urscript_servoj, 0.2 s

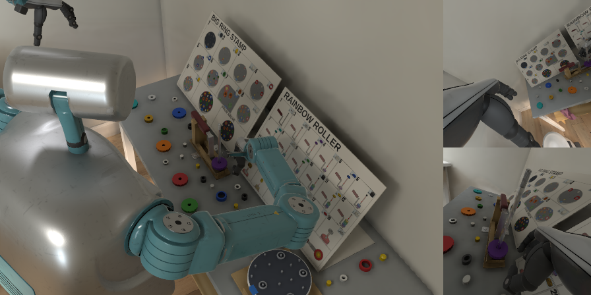R joints 73 23 -87 78 73 -38 22, 539 2 849, -18 25 -95, 79 61 1, 20, tips 17 23 107, 17 71 108, 6 44 74. L joints 75 111 -33 118 106 -82 16, 329 462 1211, 0 0 -100, -100 0 0, 96, tips 15 12 123, 21 -106 124, 4 -106 125. Torso joints 310. Base. Camera -254 -628 1975, 53 45 -72, 66 -75 1
servoj([1.2682, 0.4024, -1.5138, 1.3617, 1.2714, -0.6719, 0.3912]) # right
rq_move(203) # right
set_thumb([0.017, 0.023, 0.107]) # right
set_index([0.017, 0.071, 0.108]) # right
set_middle([0.006, 0.044, 0.074]) # right
servoj([1.3140, 1.9335, -0.5691, 2.0652, 1.8479, -1.4307, 0.2812]) # left
rq_move(0) # left
set_thumb([0.015, 0.012, 0.123]) # left
set_index([0.021, -0.106, 0.124]) # left
set_middle([0.004, -0.106, 0.125]) # left
set_torso([0.310])
set_base([0.000, 0.000, 0.0000])

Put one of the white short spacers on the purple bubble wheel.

servoj([1.2307, 0.5345, -1.5137, 1.5523, 1.0462, -0.6899, 0.6832]) # right
rq_move(199) # right
set_thumb([0.017, 0.020, 0.106]) # right
set_index([0.017, 0.069, 0.107]) # right
servoj([1.3139, 1.9334, -0.5696, 2.0640, 1.8476, -1.4308, 0.2802]) # left
